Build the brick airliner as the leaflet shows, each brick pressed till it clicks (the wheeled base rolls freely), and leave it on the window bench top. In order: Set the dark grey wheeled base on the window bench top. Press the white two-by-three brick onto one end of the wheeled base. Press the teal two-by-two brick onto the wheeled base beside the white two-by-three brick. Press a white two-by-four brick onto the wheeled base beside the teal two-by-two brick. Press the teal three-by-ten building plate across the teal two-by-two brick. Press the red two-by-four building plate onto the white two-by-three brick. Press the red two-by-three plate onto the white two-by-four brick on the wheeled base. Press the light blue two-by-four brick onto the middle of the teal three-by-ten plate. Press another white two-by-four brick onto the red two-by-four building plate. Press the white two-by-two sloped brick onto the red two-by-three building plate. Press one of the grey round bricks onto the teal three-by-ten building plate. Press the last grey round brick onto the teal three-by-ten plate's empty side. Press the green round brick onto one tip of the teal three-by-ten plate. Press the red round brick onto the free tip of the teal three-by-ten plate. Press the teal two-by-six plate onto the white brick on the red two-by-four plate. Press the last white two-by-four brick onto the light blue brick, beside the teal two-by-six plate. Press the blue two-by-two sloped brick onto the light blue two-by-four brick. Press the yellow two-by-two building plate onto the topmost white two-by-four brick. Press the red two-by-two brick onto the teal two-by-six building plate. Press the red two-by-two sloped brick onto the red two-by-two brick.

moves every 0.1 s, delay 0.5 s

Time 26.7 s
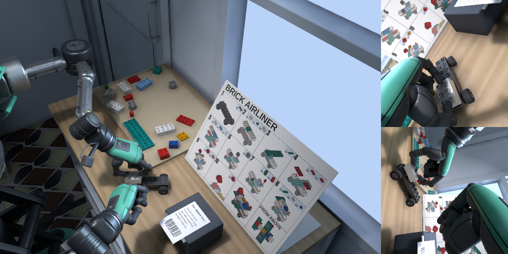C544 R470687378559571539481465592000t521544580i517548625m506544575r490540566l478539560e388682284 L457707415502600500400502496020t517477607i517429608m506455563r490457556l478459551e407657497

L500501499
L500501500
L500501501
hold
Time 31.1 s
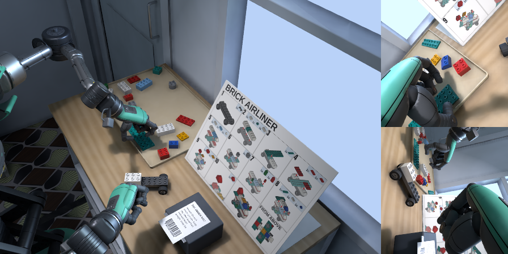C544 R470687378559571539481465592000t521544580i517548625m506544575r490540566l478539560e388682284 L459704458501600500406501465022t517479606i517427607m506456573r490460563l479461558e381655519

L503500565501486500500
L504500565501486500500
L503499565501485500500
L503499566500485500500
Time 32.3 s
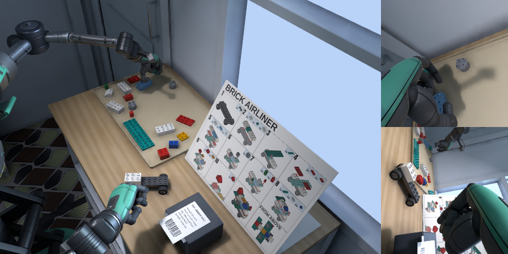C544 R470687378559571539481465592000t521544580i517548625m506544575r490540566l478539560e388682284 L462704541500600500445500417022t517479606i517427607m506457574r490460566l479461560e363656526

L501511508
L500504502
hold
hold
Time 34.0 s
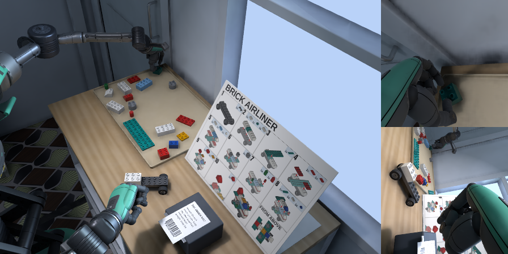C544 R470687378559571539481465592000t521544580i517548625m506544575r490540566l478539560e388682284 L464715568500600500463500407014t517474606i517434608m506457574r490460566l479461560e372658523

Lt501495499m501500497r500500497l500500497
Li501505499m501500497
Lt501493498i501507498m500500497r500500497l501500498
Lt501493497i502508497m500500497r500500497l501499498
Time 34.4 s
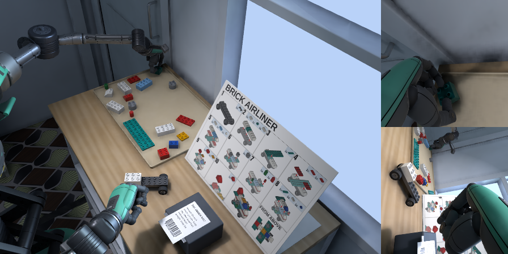C544 R470687378559571539481465592000t521544580i517548625m506544575r490540566l478539560e388682284 L464716568501600500464500407011t517472606i518435607m506457574r490460566l479461559e372658523

L500502500t501492497i502509497m500500497l501499498
Li502510497m500500497r500500497l500500498
Lt500491496m500500497l500500498
Lm500500497r500499497l500500498
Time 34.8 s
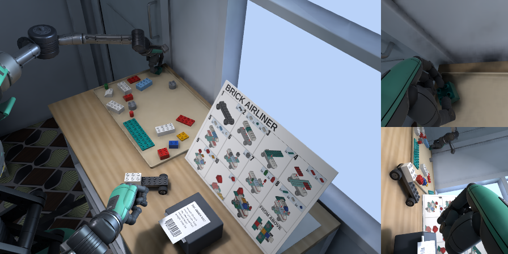C544 R470687378559571539481465592000t521544580i517548625m506544575r490540566l478539560e388682284 L464716568501600500464500407009t517470606i518436607m507457571r490460563l479461557e372658523

hold
L500500499m500499498l500499498
L500490499500501501500
L501478495500503501500m500499498r499499499
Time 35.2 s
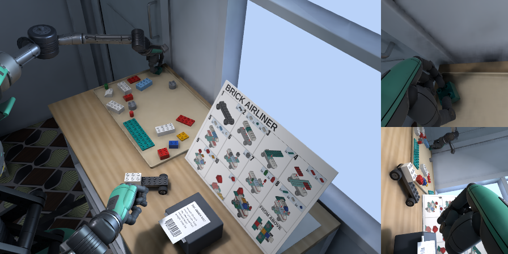C544 R470687378559571539481465592000t521544580i517548625m506544575r490540566l478539560e388682284 L464716568501600500464500407009t518470607i518437607m506456567r490460559l479460554e372658523

L501469483500509500500
L500467468500516500500
L500473454500524500500t501492497r500499499l500499499
L501480444500529500500t501491496i501510495
L502488439499531500500
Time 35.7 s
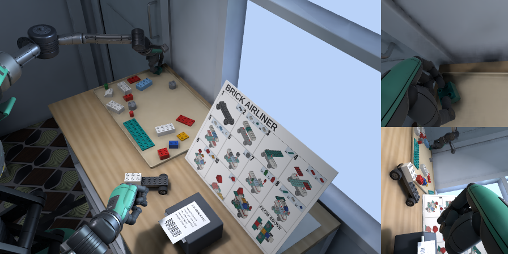C544 R470688378559571539481465592000t521544580i517548625m506544575r490540566l478539560e388682284 L464715568500600500464500407008t517470606i519438608m506456564r490459557l479459552e371658523

L502493437499532500500
L502496437499533500500
L501498437499533500500
L501500437499533500500
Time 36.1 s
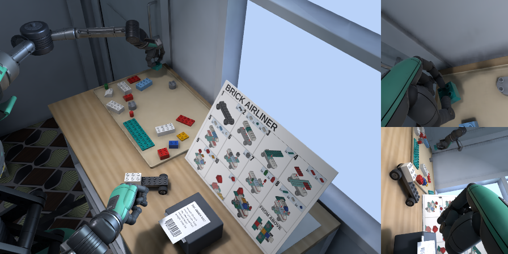C544 R470687378559571539481465592000t521544580i517548625m506544575r490540566l478539560e388682284 L464702553500600501440501420008t517469606i519438608m506455563r490458556l478459551e362655526

L502501437499533500500
L502500437499533500500e510499499
L502500437499532500500e514497498
L502499437499532500500
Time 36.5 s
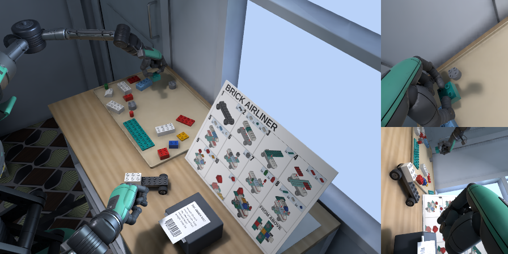C544 R470687378559571539481465592000t521544580i517548625m506544575r490540566l478539560e388682284 L465699527501600501411501455008t517469607i518438608m506455563r490457556l478458551e358655527

L502500437499533501500
L502500437499533501500
L502500437499532500500
L502500438499532500500
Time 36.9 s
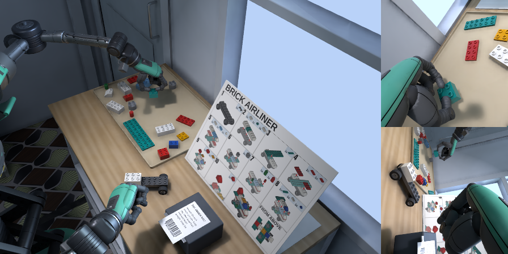C544 R470687378559571539481465592000t521544580i517548625m506544575r490540566l478539560e388682284 L466699501501600501400501500008t518469607i518438608m506455563r490457556l478458551e361654526

L502500438499532500500e536500485
L502500438499532500500
L502499438499532500500
L502499438499532500500
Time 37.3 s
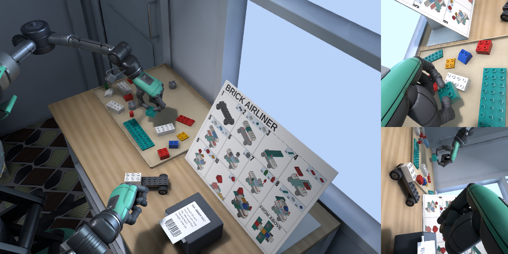C544 R470687378559571539481465592000t521544580i517548625m506544575r490540566l478539560e388682284 L467699478500600501409500541008t518469607i518438608m506455563r490457556l478458551e369655524

L502500440499532500500
L501500444499529500500e539502463
L501501450500526499500
L501503464500519499500
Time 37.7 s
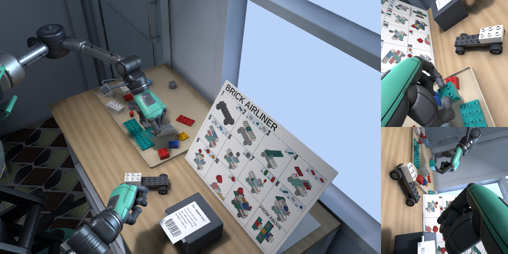C544 R470688378559571539481465592000t521544580i517548625m506544575r490540566l478539560e388682284 L468699452500600501437500577008t518469607i518438608m506455563r490457556l478458551e384655518

L500508477499512500500
L500506490499506500500
L500502497
Li502511494r500499500
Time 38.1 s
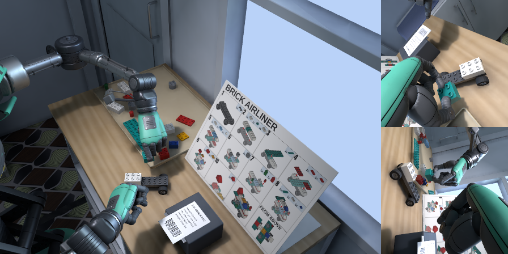C544 R470687378559571539481465592000t521544580i517548625m506544575r490540566l478539560e388682284 L469699426499600500477500597008t518469607i518438608m506455563r490457556l478458551e402657504

hold
L500501501
L499505501500501502500
L498510501499503503500
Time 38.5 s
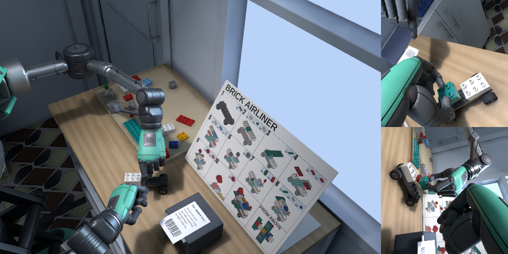C544 R470687378559571539481465592000t521544580i517548625m506544575r490540566l478539560e388682284 L469701415500600500498500600008t518469607i518438608m506455563r490457556l478458551e409659494

L498513500
L499513501
L498509500500500501500
L498504500
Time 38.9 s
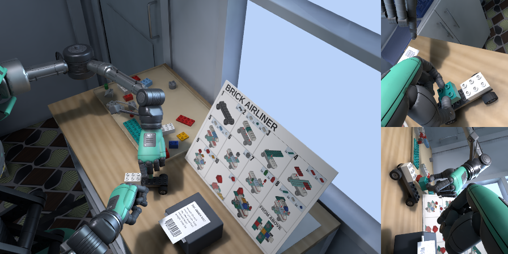C544 R470687378559571539481465592000t521544580i517548625m506544575r490540566l478539560e388682284 L469702415499600500499500600008t518469607i518438608m506455563r490457556l478458551e409660494

L498501500
hold
L499501500
L500502500
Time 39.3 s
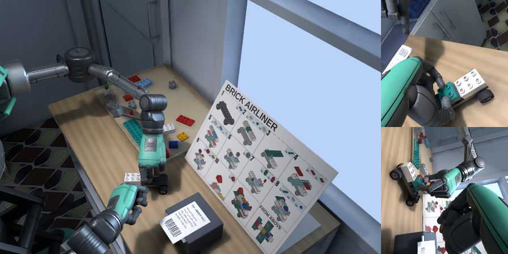C544 R470687378559571539481465592000t521544580i517548625m506544575r490540566l478539560e388682284 L468707415497600499501501600008t518469607i518438608m506455563r490457556l478458551e410662494

hold
L500501500
hold
L500501501
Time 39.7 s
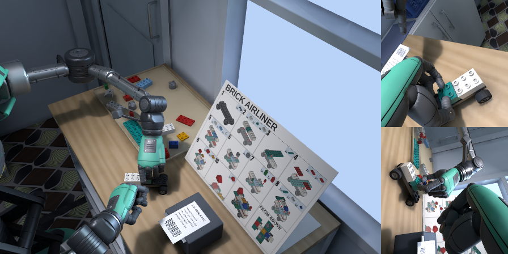C544 R470687378559571539481465592000t521544580i517548625m506544575r490540566l478539560e388682284 L468708415497600499501501600008t518469607i518438608m506455563r490457556l478458551e409663494

hold
L501501500
hold
L500501500
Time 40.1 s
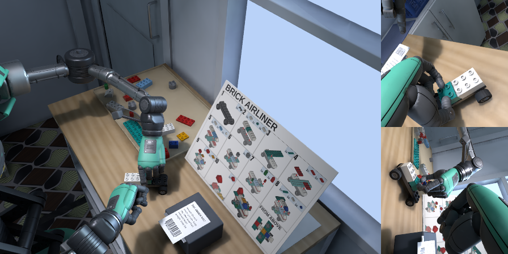C544 R470687378559571539481465592000t521544580i517548625m506544575r490540566l478539560e388682284 L468708415497600499501501600008t518469607i518438608m506455563r490457556l478458551e409663494

hold
hold
L500505500
L500508500
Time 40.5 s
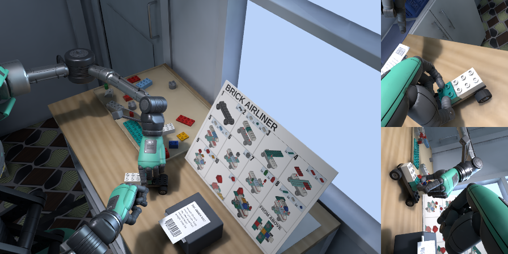C544 R470687378559571539481465592000t521544580i517548625m506544575r490540566l478539560e388682284 L468709415497600499501501600008t518469607i518438608m506455563r490457556l478458551e409663494

L499511500
L499513500
L499512500
L500511500t501490496i502510496e500500500
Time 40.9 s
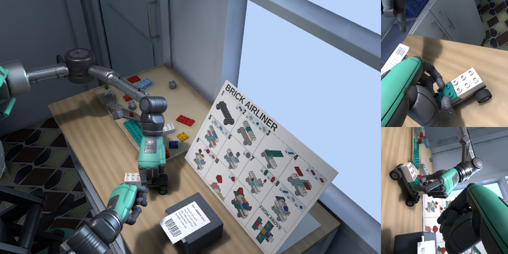C544 R470687378559571539481465592000t521544580i517548625m506544575r490540566l478539560e388682284 L468709415497600499501501600008t518469607i518438608m506455563r490457556l478458551e409663494

L500506500
L500501500
L499501500
L499501500
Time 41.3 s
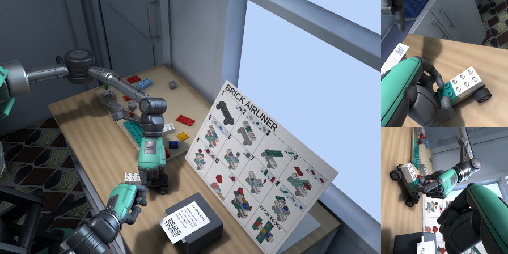C544 R470687378559571539481465592000t521544580i517548625m506544575r490540566l478539560e388682284 L468710415497600498501502600008t518469606i518437607m506455563r490457556l478458551e409664494

hold
hold
hold
hold
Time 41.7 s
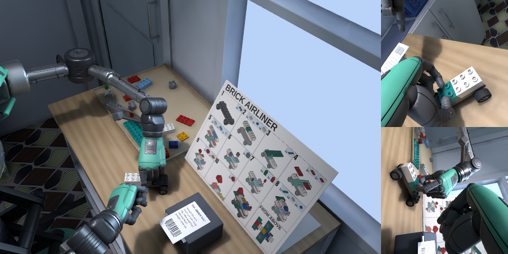C544 R470688378559571539481465592000t521544580i517548625m506544575r490540566l478539560e388682284 L468710415497600499501501600008t518469606i518438607m506455563r490457556l478458551e409663494

hold
hold
L500500500t500495498i501505498
Lt500500499i500501500
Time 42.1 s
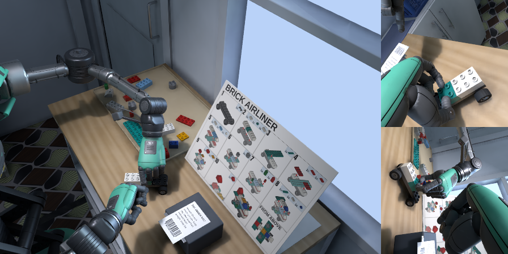C544 R470687378559571539481465592000t521544580i517548625m506544575r490540566l478539560e388682284 L468709415497600499501501600008t518469606i518438608m506455563r490457556l478458551e409663494

L500499500t500501500i500499500
L499497500t500502500i500498500
L500490503500499500500t500502500
L501484509500498499500i500498500m500501503r500502502l500501502
L502486525500496499500m500501506r500502504l500501503
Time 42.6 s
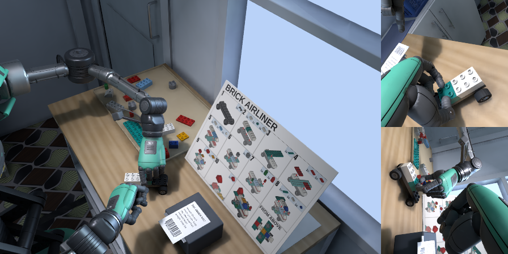C544 R470687378559571539481465592000t521544580i517548625m506544575r490540566l478539560e388682284 L468709415497600499501501600008t518469606i518438608m506455563r490457556l478458551e409663494

L503493540500493500500r500502507l501502506
L505498552501491500500m500500506l500501504e478496527
L505500556501490499500i499500500m500500506e476495527
L506500558501490499500r500500502l500500502e475497525
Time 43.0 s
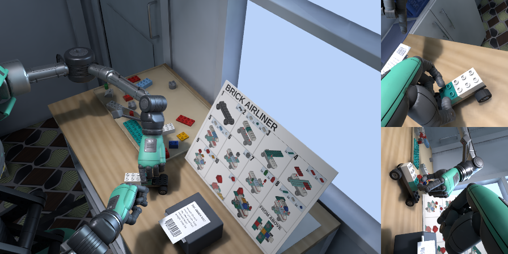C544 R470687378559571539481465592000t521544580i517548625m506544575r490540566l478539560e388682284 L468706417497600499499501600011t518471606i518436608m506456563r490457556l478458551e409661495

L506500558500489499500r500500502e477500521
L506501558501489500500r500500502e478499518
L505503557501490500500m500500501l500500502e480498515
L505507551501491499500r500501501
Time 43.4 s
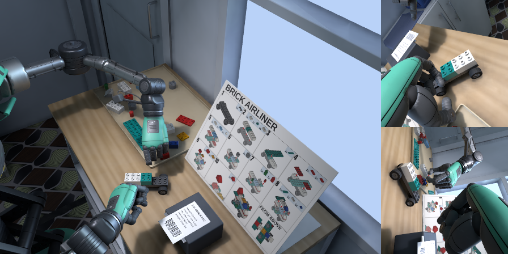C544 R470687378559571539481465592000t521544580i517548625m506544575r490540566l478539560e388682284 L470704437498600499487501599011t518472606i518435608m506457571r490459563l478460556e400660506

L504511542501492499500
L503515529501495500500l501501501
L502516516500497500500
L501511506
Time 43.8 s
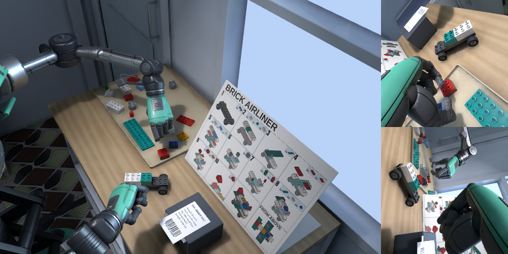C544 R470687378559571539481465592000t521544580i517548625m506544575r490540566l478539560e388682284 L472705461499600500472500596011t518472606i517435608m507457574r490459565l478460558e391659514

hold
hold
hold
hold
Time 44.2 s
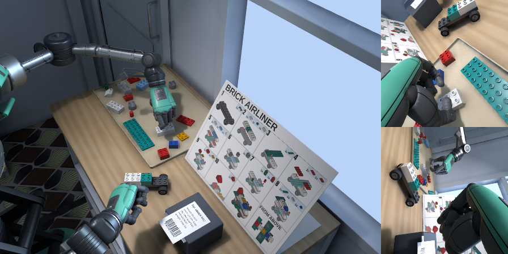C544 R470687378559571539481465592000t521544580i517548625m506544575r490540566l478539560e388682284 L474710475500600500464500593011t518472606i517435608m507457574r490460566l479461560e387661516

L500506499
L500511499
L500513499500501500500
L500510499
L500506499
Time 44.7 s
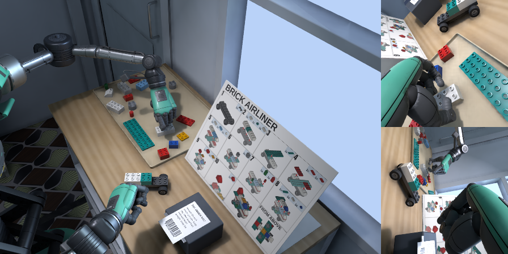C544 R470687378559571539481465592000t521544580i517548625m506544575r490540566l478539560e388682284 L474712475500600500464500593011t518472606i517435608m507457574r490460566l479461560e387662516

hold
hold
Lt500495500i501504500
hold
